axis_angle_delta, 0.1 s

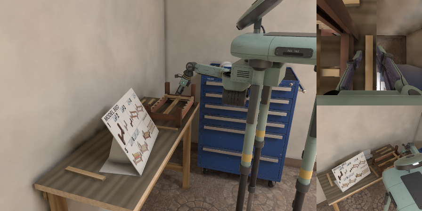R 772 -391 56, 42 10 -90, 23 -97 0, 38. Base. Camera -106 1187 660, 52 -77 -36, -83 -55 -2

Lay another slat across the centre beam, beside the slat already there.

position: 0.4 0.2 -1.7; rotation: -0.65 -0.71 -0.29 0.1
